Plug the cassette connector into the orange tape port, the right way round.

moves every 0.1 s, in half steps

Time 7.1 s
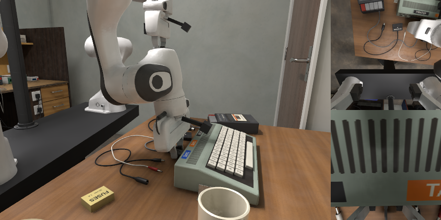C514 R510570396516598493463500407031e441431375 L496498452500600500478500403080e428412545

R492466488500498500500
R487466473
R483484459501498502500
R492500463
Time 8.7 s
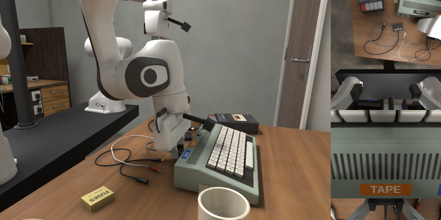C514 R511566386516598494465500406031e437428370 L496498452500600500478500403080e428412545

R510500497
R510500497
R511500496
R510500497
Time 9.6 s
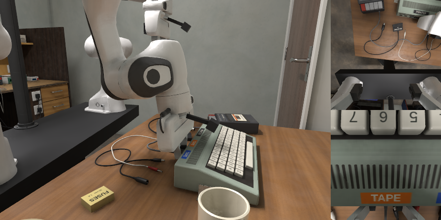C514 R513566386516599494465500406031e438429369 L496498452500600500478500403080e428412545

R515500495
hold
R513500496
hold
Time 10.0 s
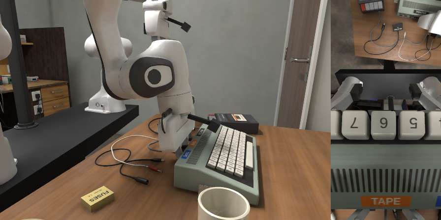C514 R513566385516599494465500406031e438429369 L496498452500600500478500403080e428412545

hold
R506500498
R498500501
hold
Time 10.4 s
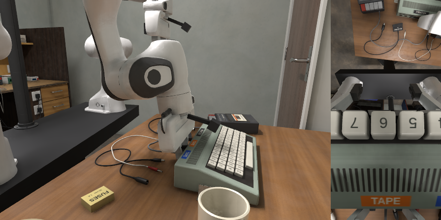C514 R513566385517598494465500406031e438429369 L496498452500600500478500403080e428412545

hold
R498500501501500502519
hold
R500500500500500500500
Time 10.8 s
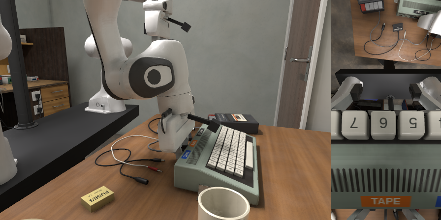C514 R513566385516599494465500406031e438429369 L496498452500600500478500403080e428412545

hold
hold
hold
hold
hold
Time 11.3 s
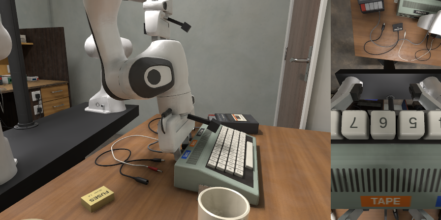C514 R513566385516599494465500406050e438429369 L496498452500600500478500403080e428412545

R496476501
R492450502
R485424507
R476416510
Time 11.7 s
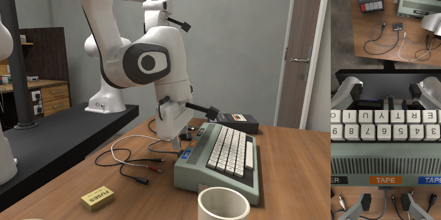C514 R512558386516598494465500406050e430423369 L496498452500600500477500403080e427412545

R470424511
R472444511
R483472505
hold
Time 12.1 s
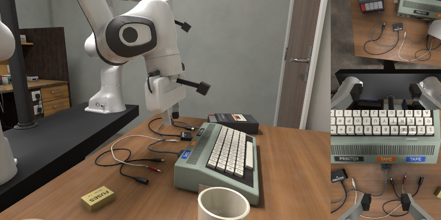C514 R506543388517598494465500406050e416416372 L496498452500600500478500403080e428412545

hold
R500500500
hold
hold
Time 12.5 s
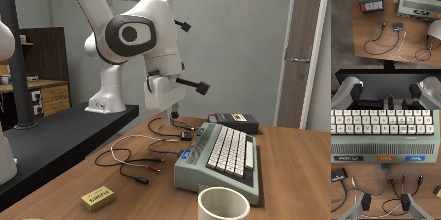C514 R506543388516599494465500406050e415416372 L496498452500600500478500403080e428412545

hold
hold
hold
hold
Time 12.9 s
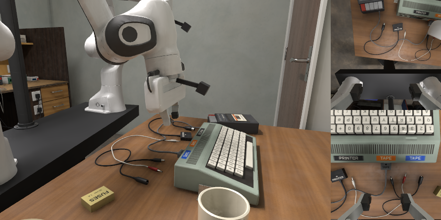C514 R506543388516599494465500406050e415416372 L496498452500600500478500403080e428412545

hold
hold
hold
hold
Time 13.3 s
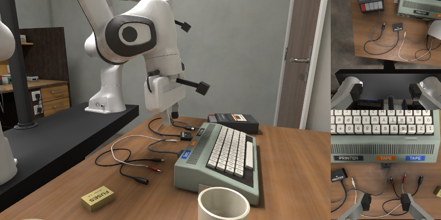C514 R506543388516599494465500406050e415416372 L496498452500600500478500403080e428412545

done
